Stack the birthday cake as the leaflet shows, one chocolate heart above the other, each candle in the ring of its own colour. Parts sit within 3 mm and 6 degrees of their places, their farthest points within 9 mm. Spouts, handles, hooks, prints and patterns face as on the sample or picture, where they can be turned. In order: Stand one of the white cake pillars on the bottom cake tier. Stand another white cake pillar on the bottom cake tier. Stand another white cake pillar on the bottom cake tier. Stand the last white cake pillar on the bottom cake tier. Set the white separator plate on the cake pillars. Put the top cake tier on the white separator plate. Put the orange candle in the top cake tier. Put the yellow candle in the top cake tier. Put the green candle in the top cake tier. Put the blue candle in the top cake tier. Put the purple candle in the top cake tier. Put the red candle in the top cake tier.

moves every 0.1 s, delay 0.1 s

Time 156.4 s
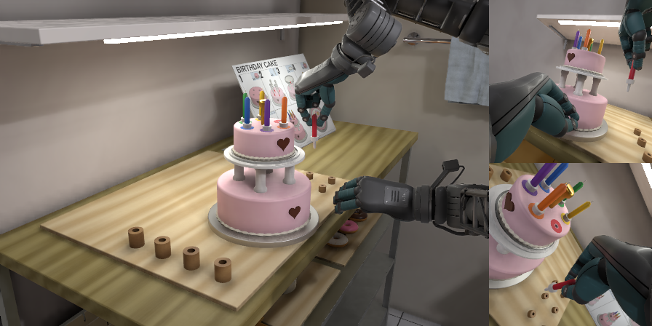C520 R535553474510594532404501529000t515536624i516555625m507544564r490542556e577488538 L549588447452550572586543527000t514458623i521449625m504449625r487449622e581542337

R472454479500496501500
R471462478500496501500
R471472478500496500500
R476485482500497500500
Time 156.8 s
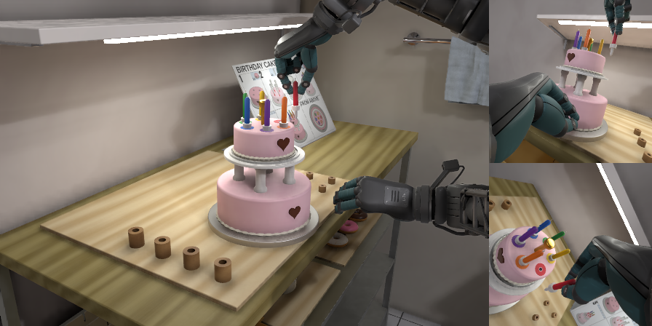C520 R522537465508594533403500524000t515536624i516555625m507545563r490543556e576482529 L549588447452550572586543527000t514458623i521449625m504449625r487449622e581542337

R483495487500498501500
R491501494
hold
hold
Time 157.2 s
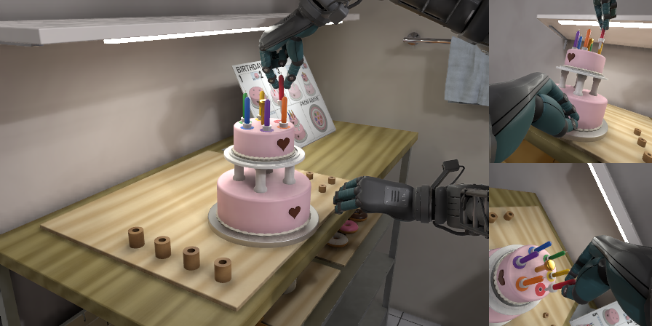C520 R518536462507594533402500522000t515536624i516555625m507545563r490543556e575483525 L549588447452550572586543527000t514458623i521449625m504449625r487449622e581542337

hold
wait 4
R501503500500500503500 Lt501496499
R502507500499500505500
R502510500499500504500
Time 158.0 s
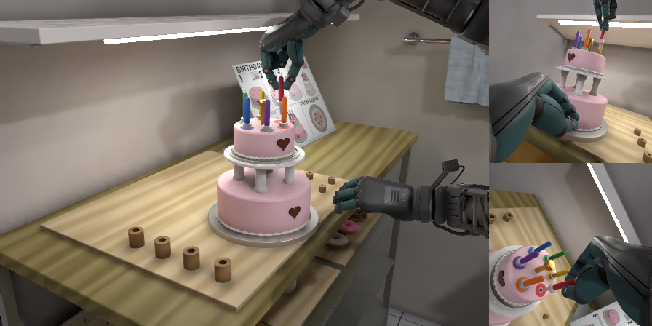C520 R518537462504594533403496522000t515536624i516555625m507545563r490543556e575483526 L549588447452550572586543527000t514458624i521449625m504449625r487449622e581542337

R501510501
R500508501 Lt501497499
R500506501
R500504500
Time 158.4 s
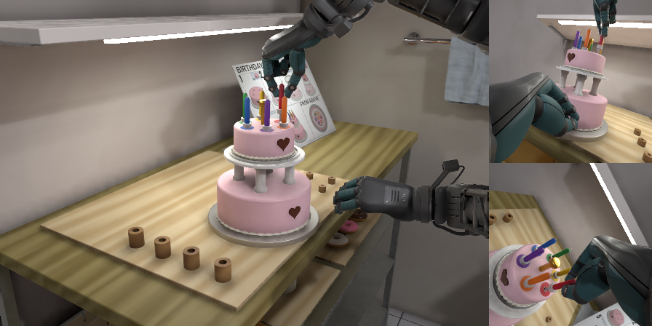C520 R518541462502595532403495522000t515536624i516555625m507545563r490543556e575484526 L549588447452550572586543527000t514458624i521449625m504449625r487449622e581542337

hold
hold
hold
R500504500
R500508500
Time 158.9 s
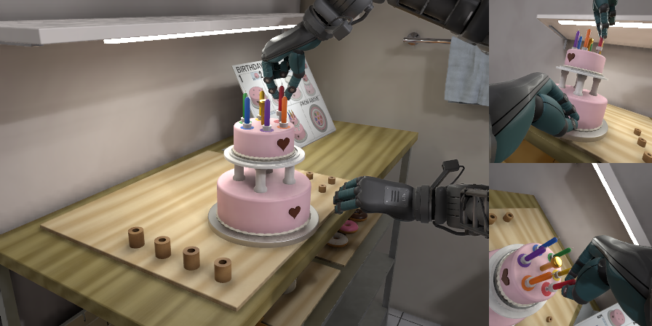C520 R518541462502595532403495522000t515536624i516555625m507545563r490543556e574484526 L549588447452550572586543527000t514458624i521449625m504449625r487449622e581542337

R501510500
R501509500
hold
R500502500
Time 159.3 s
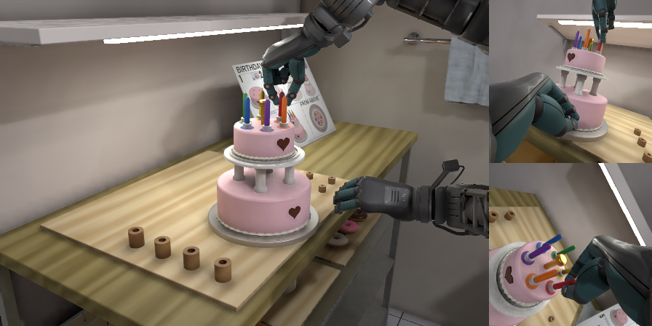C520 R518544462502595532403495522000t515536624i516555625m507545563r490543556e574486526 L549588447452550572586543527000t514458624i521449625m504449625r487449622e581542337

hold
hold
Rt502508498i501492497 L503502493500503500500m500500499
R500500500t501503499i501497499 L506505484500506500500t501505501i500495501m500493501r500493501
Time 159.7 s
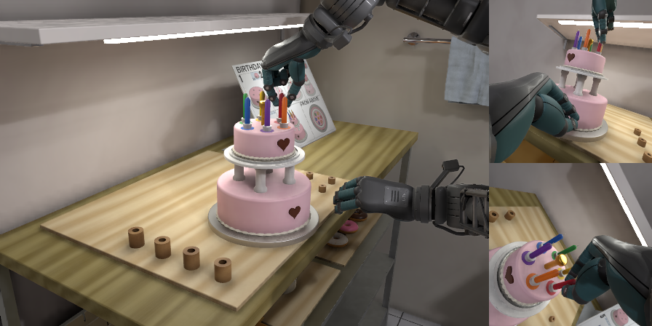C520 R518544462502595532403495522000t515536624i516555625m507545563r490543556e574486526 L549588447453550573586543526000t514458624i521449625m504449625r487449622e582541336

Rt500499500i500501500 L510508471500511500500t500518501i501484502m500481502r500485501e530491461
R501499499t500497500i500503500 L514511461500515500500t501525501i501476501m500479501r499474501e543487451
R501496499t500495500i499505500 L517513455500517500500t500524500i500475500m500479500r501481499e554485449
R500491498t500482500i499519500m500498503r500498504 L516512457500517500500t500514500i499485498m500487499e555486457
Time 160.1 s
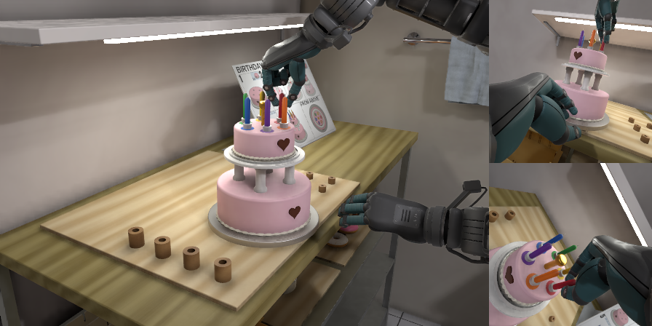C520 R519543462502595532403495522005t515532624i516559625m507545563r490543556e574486526 L556593430470550581590544506043t515482625i522424627m504425626r487425622e598536319

R500485500t500481500i499522500m500498505r500499505 L513511467500514499500r501494499e544490471
R502482503t500485500i499517500m499499508r500499505 L509508478500509499500i499499499
R505481513r500499506 L504504490500505500500
R508485525m500501506
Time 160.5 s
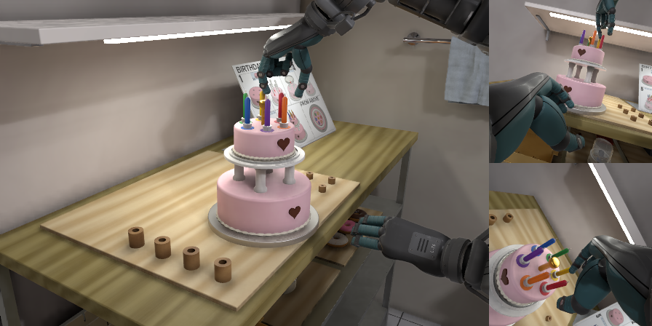C520 R519537464502595532403495522031t515515624i515579626m506543570r490541562e576483528 L560596422480550584590543496050t515486625i521420625m504421625r488421622e611533310

R512492538r500499504
R515500547
R516504548m500500501
R515506544
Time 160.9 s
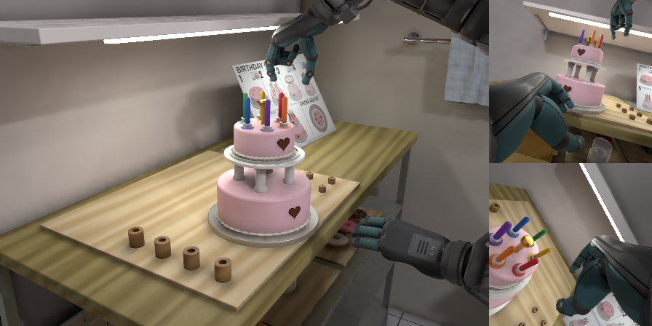C520 R526536483502595532403494522032t515514624i515579626m507544574r490540566e583483545 L560596422480550584590543495050t515486625i521421625m504421625r488420622e611533310

R511505533
R507503521e513500518
R503501510
hold
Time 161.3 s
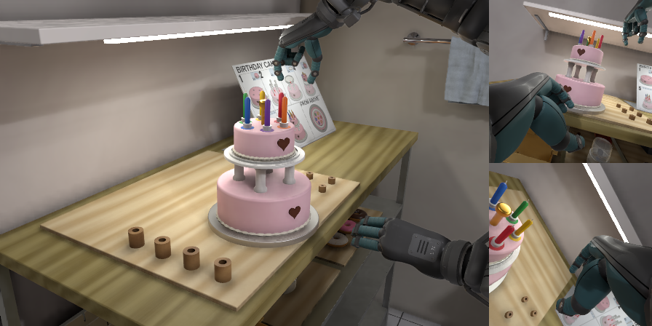C520 R528537491502595532403494522032t515514624i515579626m507544574r490540566e589484554 L560596422480550584590543496050t515486625i521421625m504421625r488420622e611533310

hold
hold
hold
hold
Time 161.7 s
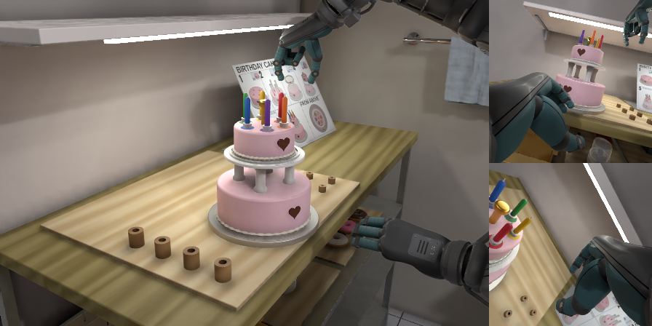C520 R528537491502595533403495522032t515514624i515579626m506544574r490540566e589484554 L560596422480550584590543496050t515486625i521421625m504421625r488420622e611533310

hold
hold
hold
hold
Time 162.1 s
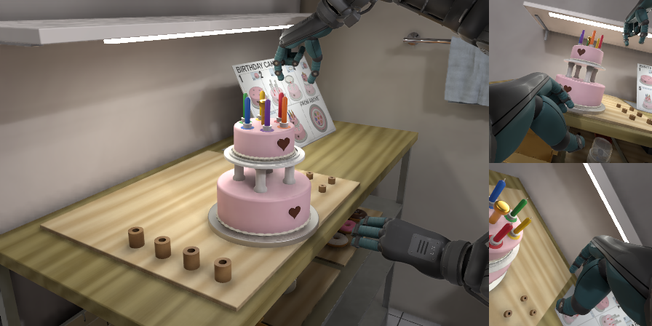C520 R528537491502595533403495522032t515514624i515579626m506544574r490540566e589484554 L560596422480550584590543496050t515486625i521421625m504421625r488420622e611533310

done
